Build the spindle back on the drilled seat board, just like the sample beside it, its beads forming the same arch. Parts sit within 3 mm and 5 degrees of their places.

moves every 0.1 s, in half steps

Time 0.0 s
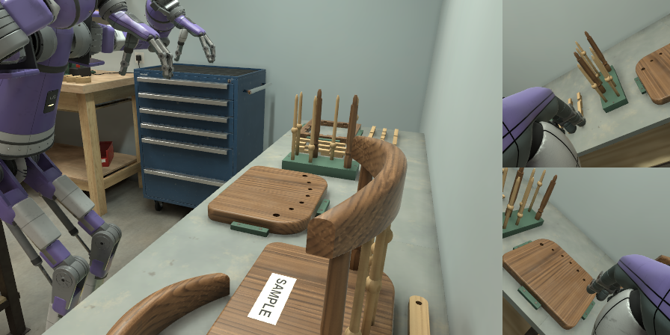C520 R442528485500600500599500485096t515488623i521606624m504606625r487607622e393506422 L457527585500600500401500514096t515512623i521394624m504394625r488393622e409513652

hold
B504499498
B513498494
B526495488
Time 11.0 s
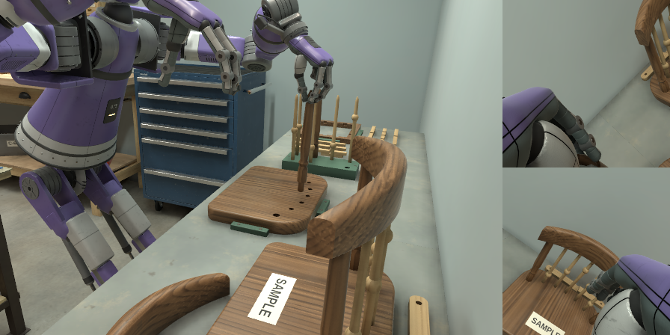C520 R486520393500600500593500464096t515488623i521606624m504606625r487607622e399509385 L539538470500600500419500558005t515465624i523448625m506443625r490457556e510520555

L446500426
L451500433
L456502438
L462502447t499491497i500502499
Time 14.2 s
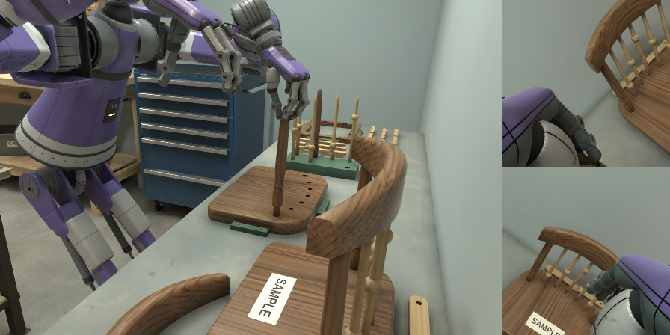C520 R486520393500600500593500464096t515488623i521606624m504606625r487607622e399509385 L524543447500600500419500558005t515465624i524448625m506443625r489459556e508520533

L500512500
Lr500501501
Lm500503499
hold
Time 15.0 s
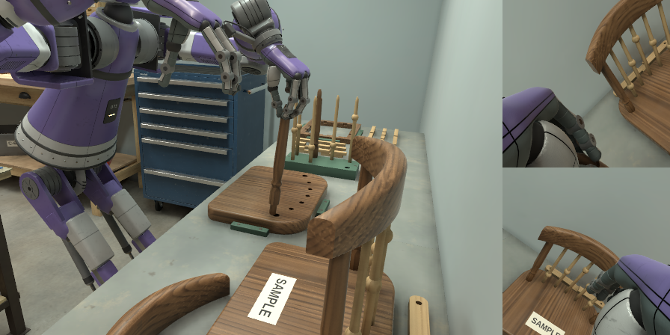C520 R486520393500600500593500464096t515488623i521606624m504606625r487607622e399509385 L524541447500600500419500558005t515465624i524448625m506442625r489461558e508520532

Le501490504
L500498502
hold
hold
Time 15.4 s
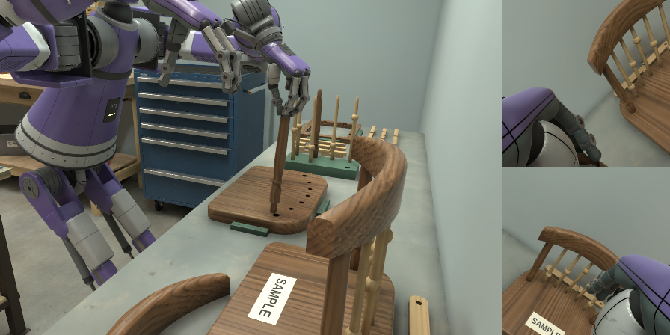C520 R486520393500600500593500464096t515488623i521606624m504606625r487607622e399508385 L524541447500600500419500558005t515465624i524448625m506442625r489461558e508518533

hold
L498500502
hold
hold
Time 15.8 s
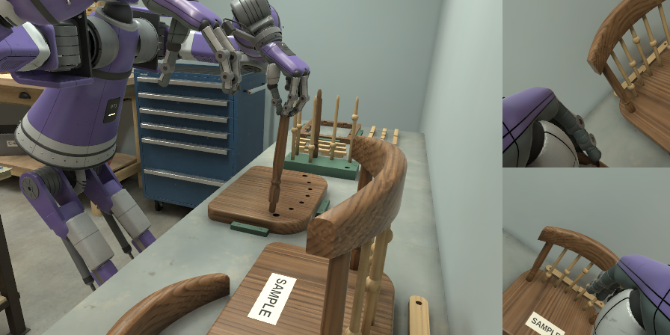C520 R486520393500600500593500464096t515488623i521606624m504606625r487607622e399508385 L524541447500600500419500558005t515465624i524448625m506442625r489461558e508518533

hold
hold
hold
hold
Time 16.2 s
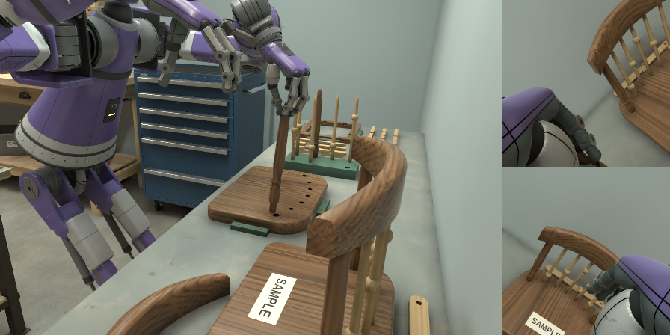C520 R486520393500600500593500464096t515488623i521606624m504606625r487607622e399508385 L524541447500600500419500558005t515465624i524448625m506442625r489461558e508519533

L498500500500500498500
L496500501499500496500
L494500501499500494500
L494500501499500494500
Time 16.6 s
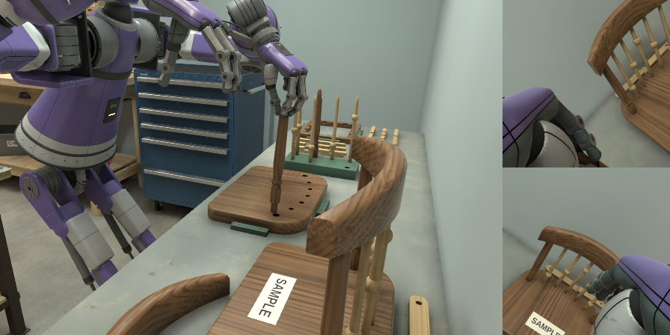C520 R486520393500600500593500464096t515488623i521606624m504606625r487607622e399508385 L523541448503600499419503558005t515465624i524448625m506442625r489461558e508519533

L494500501499500496500
L494500501501500496500
L494500501501500494500
L494500501
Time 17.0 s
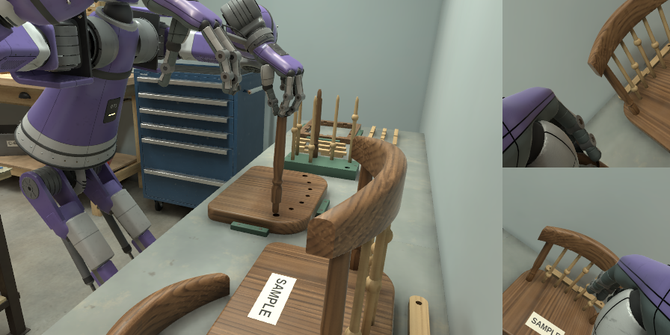C520 R486520393500600500593500464096t515488623i521606624m504606625r487607622e399508385 L522541448507600500419506558005t515465624i524448625m506442625r489461558e508519534

L496500503500500498500
hold
hold
hold
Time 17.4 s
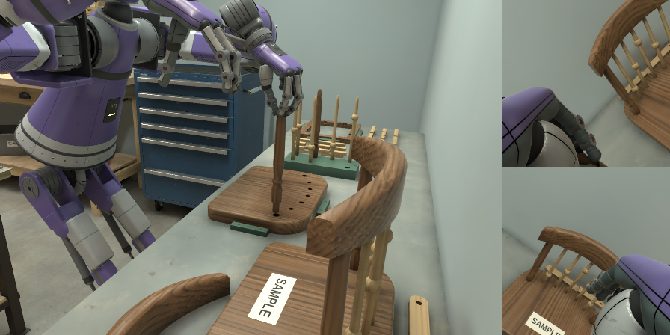C520 R486520393500600500593500464096t515488623i521606624m504606625r487607622e399508385 L521541448507600499419506558005t515465624i524448625m506442625r489461558e508519534

hold
hold
hold
L502502500
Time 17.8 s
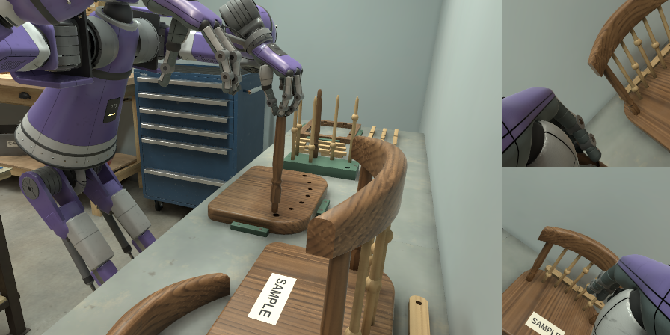C520 R486520393500600500593500464096t515488623i521606624m504606625r487607622e399508385 L521541448507600500419506558005t515465624i524448625m506442625r489461558e508519534

L504506499
L506508499
L504508499
L502510500
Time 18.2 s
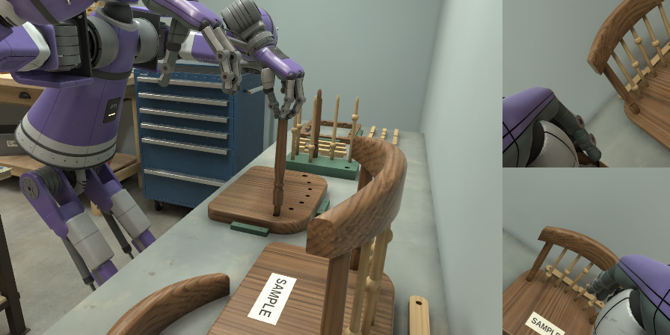C520 R486520393500600500593500464096t515488623i521606624m504606625r487607622e399508385 L522543448507600500419506558005t515465624i524448625m506442625r489461558e508520534

L500512500
L500508502
hold
L500500500
hold
L500502498r501501501
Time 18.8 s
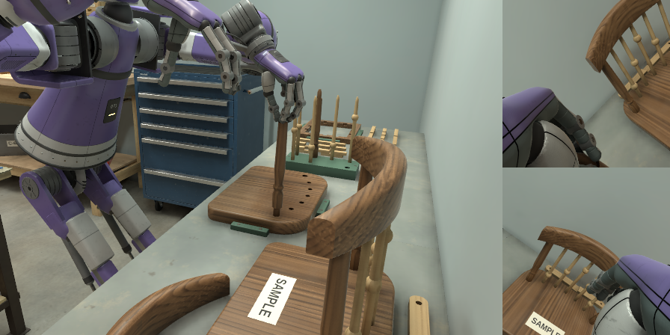C520 R486520393500600500593500464096t515488623i521606624m504606625r487607622e399508385 L523544448507600499419506558005t515465624i524448625m506442625r489461558e508521535

L498506498
L497514496
L497520496
L498522498
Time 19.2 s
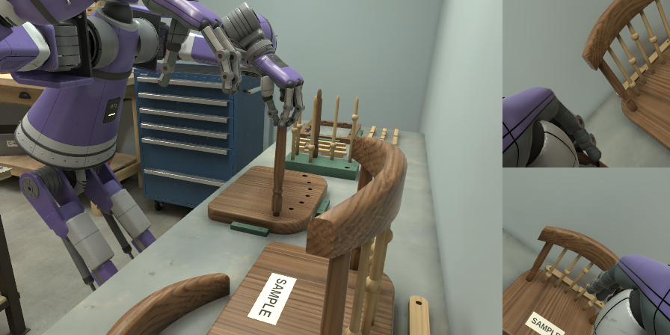C520 R486520393500600500593500464096t515488623i521606624m504606625r487607622e399508385 L522547448507600500419506558005t515465624i524448625m506442625r490462559e508523534

L500518500
L500514500
hold
hold
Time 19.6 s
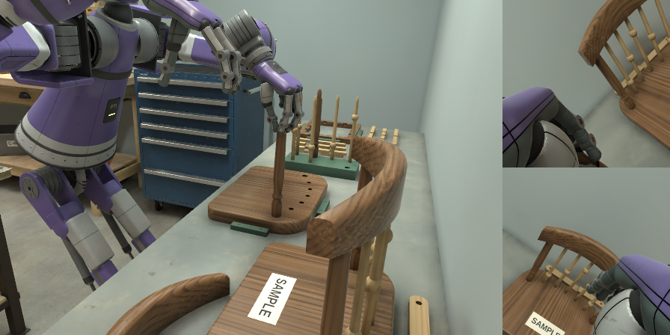C520 R486520393500600500593500464096t515488623i521606624m504606625r487607622e399508385 L522550447507600499419506558005t515465624i524448625m506442625r490462559e507524535

Lt499506500i500501500m500501500
Lt500506500i500501500m500501500
Lt501506500i500499500m500499500
Lt500508500i500499500m500499500
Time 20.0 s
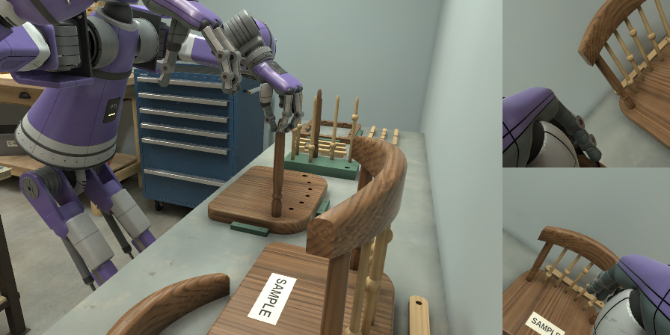C520 R486520393500600500593500464096t515488623i521606624m504606625r487607622e399508385 L522550447507600499419506558010t515470624i524448625m506443625r490462559e507524535

Lt499508500
Lt498505500
Lt499502500
hold
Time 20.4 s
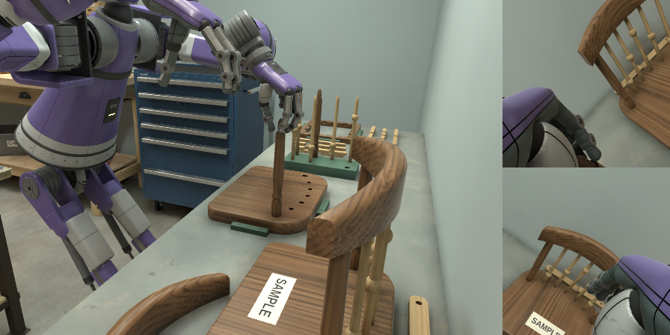C520 R486520393500600500593500464096t515488623i521606624m504606625r487607622e399508385 L522550447507600500419506558017t513477624i524447625m506442625r490462559e507524535

hold
Lt501497500i500498500m500498500r500500501
L502500500t502496500i500486501m501492500r500499505
L504492497i500487501r500499505
L504454497r500499504
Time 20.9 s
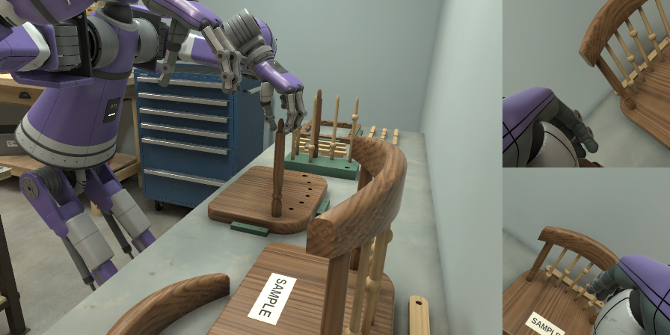C520 R486520393500600500593500464096t515488623i521606624m504606625r487607622e399508385 L522549447507600500419506558023t515473624i524435626m506435625r490461563e507524534

L502418502m500498500r500498503e504448491
L504428511
L512460526
L527478550
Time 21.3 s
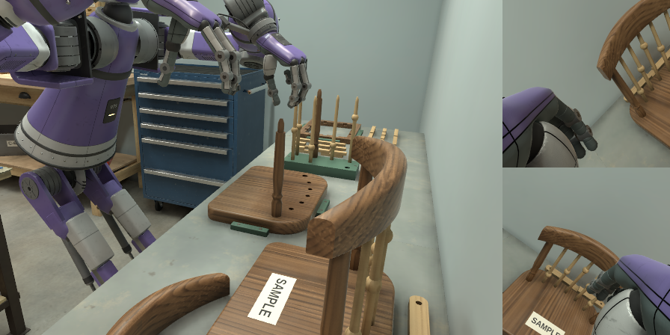C520 R486520393500600500593500464096t515488623i521606624m504606625r487607622e399509385 L524536451508600499419506558024t515473624i524434626m506434625r490459566e509516535

L537486570500500502500
L542494585
L546498593500500502500
L548500594500500502500e502504589
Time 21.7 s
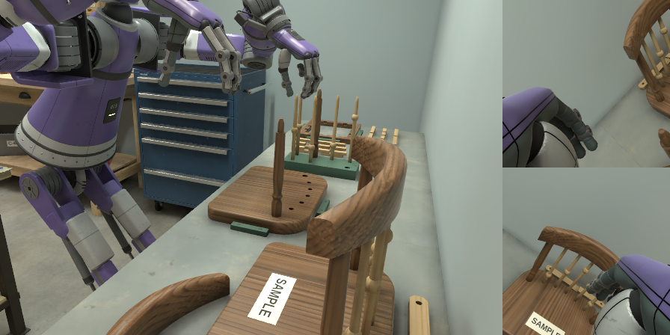C520 R486520393500600500593500464096t515488623i521606624m504606625r487607622e399509385 L534534470506600499419505558024t515473624i524434626m506434625r490459566e511518551

L548502594501500504500
L546504593
L548506592500500502500
L548506594500500502500
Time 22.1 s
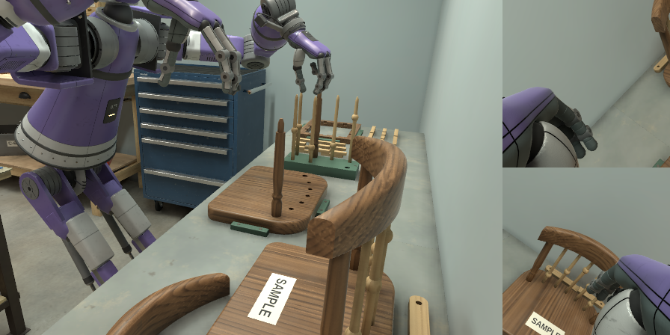C520 R486520393500600500593500464096t515488623i521606624m504606625r487607622e399509385 L544535490505600499419504558024t515473624i524434626m506434625r490459566e509520570

L548504594500500502500
L548506594e478498568
L548506594500500502500e476496562
L546506593e475498556
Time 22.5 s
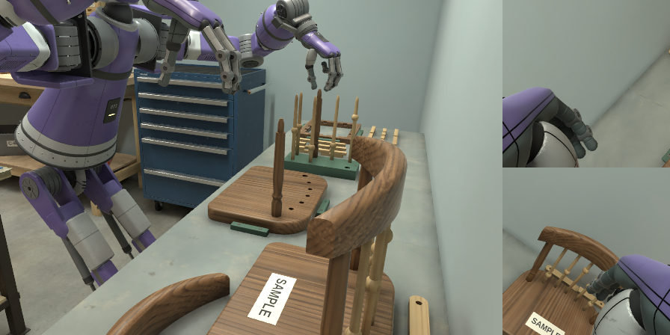C520 R486520393500600500593500464096t515488623i521606624m504606625r487607622e399509385 L553536509503600500419503558024t515473624i524434626m506434625r490459566e504520585

L548508594500500502500e474498552
L548508592500500502500
L548508592500500502500
L546510592500500502500
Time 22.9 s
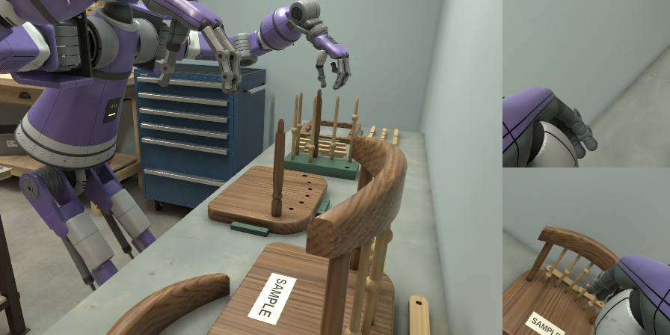C520 R486520393500600500593500464096t515488623i521606624m504606625r487607622e399509385 L564538532502600500419501559024t515473624i524434626m506434625r490459566e498520595

L548512592500500502500
L545516589
L538520576
L528524555
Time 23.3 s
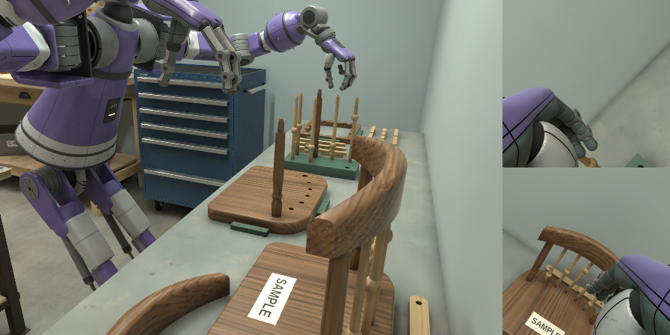C520 R486520393500600500593500464096t515488623i521606624m504606625r487607622e399509385 L572541548501600499419501559024t515473624i524434626m506434625r490459566e495521600

L518530535502500502500
L510540516
L503550504500500500500
L500548500
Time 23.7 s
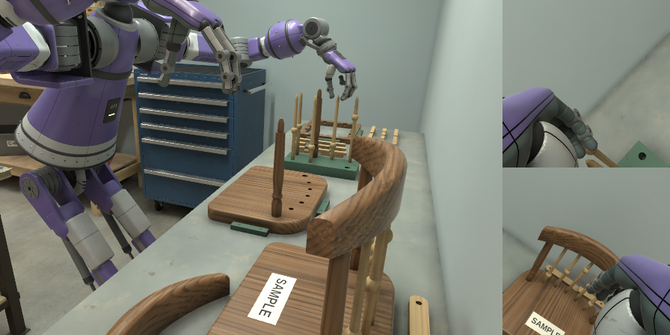C520 R486520393500600500593500464096t515488623i521606624m504606625r487607622e399509385 L575551553500600500419500559024t515473624i524434626m506434625r490459566e494523601

L500536500
L500520498
hold
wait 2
Lt500496500i500506500m500505500
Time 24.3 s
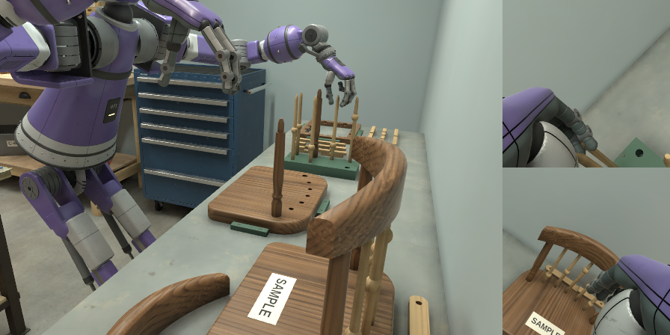C520 R486520393500600500593500464096t515488623i521606624m504606625r487607622e399509385 L575555553500600500419500559024t515473624i524434626m506434625r490459566e493525602

hold
Lt500496500i500506500m500505500
Lt500497500i500506499m500505500
Lt500497500i500506499m500505500
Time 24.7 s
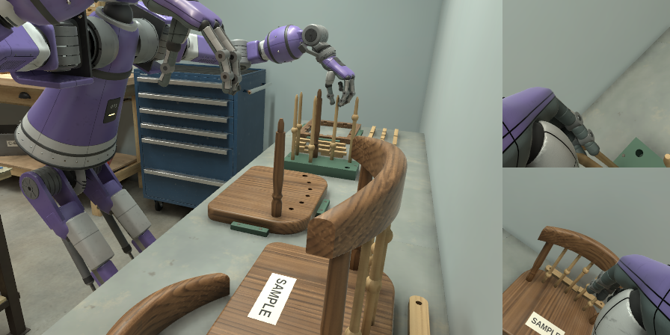C520 R486520393500600500593500464096t515488623i521606624m504606625r487607622e399509385 L575555553500600500419500559013t515469624i524441626m506440625r490459566e493525602

Lt500497500i500506500m500505500
Lt500496500m500505500
Li500504500m500505500
Lt499496500i500503500m500505500
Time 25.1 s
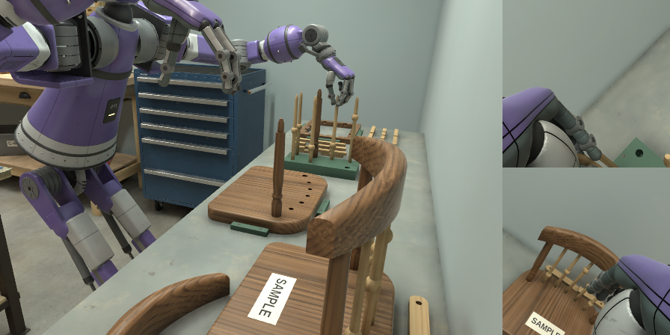C520 R486520393500600500593500464096t515488623i521606624m504606625r487607622e399509385 L575555553500600500419500559004t516465624i524447626m506446626r490459566e493525602

Lt500498499i500502499m500501499
Lt500494498i499503499m500502498r500500498
Li499502499r500500497
L500492500t500494498i499503499m500504498e500490502
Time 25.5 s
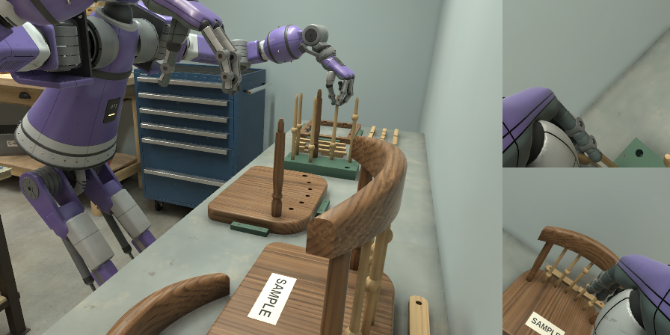C520 R486520393500600500593500464096t515488623i521606624m504606625r487607622e399509385 L575555553500600500419500559002t515464624i524449625m507446625r490459565e493525602

L500476500t500494499r500500497
L500462502t500496499i500502499m499503499r500500497
L500456500
L497460496r499499499
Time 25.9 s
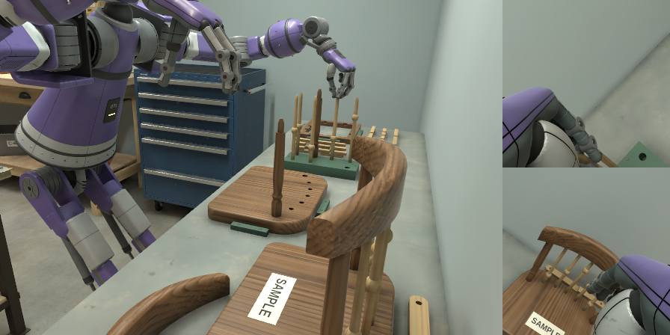C520 R486520393500600500593500464096t515488623i521606624m504606625r487607622e399508385 L575549553500600500419500559002t515464624i524449625m506446625r490459561e494522601

L496472491i499501500
L495486485
L491492477
L487494466
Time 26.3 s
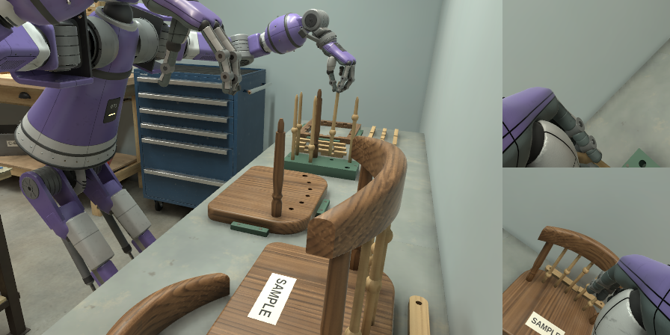C520 R486520393500600500593500464096t515488623i521606624m504606625r487607622e399508385 L573544550500600500419500559001t516464624i523449625m506446625r489458560e495521600

L484494454
L480496443
L475498430
L471500420
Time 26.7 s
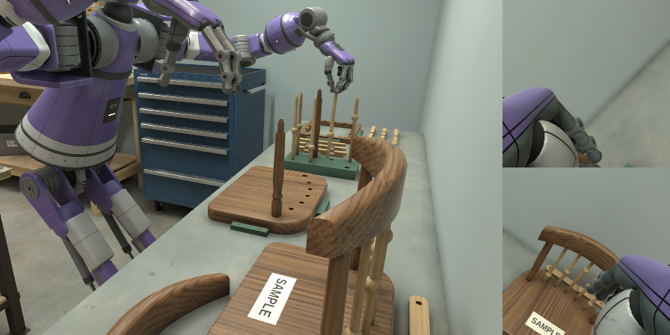C520 R486520393500600500593500464096t515488623i521606624m504606625r487607622e399508385 L569543538500600500419500559001t516464624i523449625m506446625r489458560e497522597

L467500413e520500469
L467500409e521496465
L463498402t499496499i500502499e525504452
L463498400r500500499e525504446
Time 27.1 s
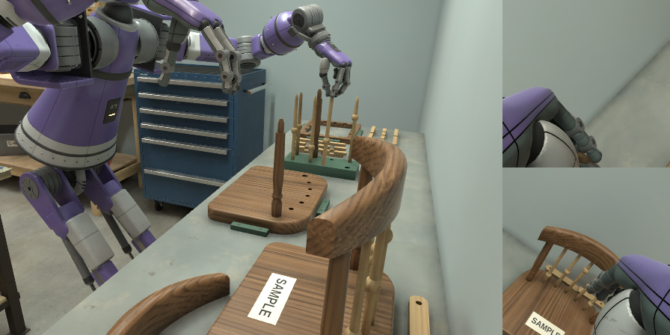C520 R486520393500600500593500464096t515488623i521606624m504606625r487607622e399509385 L562543518500600500419500559001t516464624i524449625m506446625r489458560e502522588

L460500398i500501500
L461498402
L457500401
L457500401t499495499i499503499m500504498
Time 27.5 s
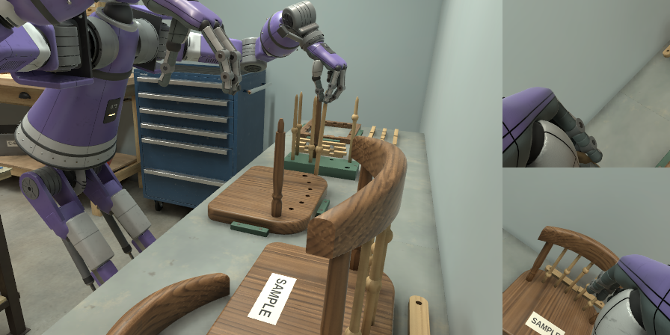C520 R486520393500600500593500464096t515488623i521606624m504606625r487607622e399509385 L553542495500600500419500559001t515464624i524449626m506446625r489458560e507523574

L455500403
L456500405r500500499e511492428
L455502413
L459500423
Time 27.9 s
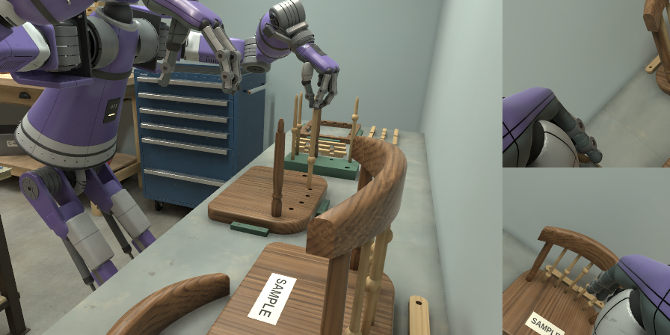C520 R486520393500600500593500464096t515488623i521606624m504606625r487607622e399508385 L544542475500600500419500559000t515463624i524450625m506447625r489458559e510522559

L458502427
L463502438
L467504452
L476504462
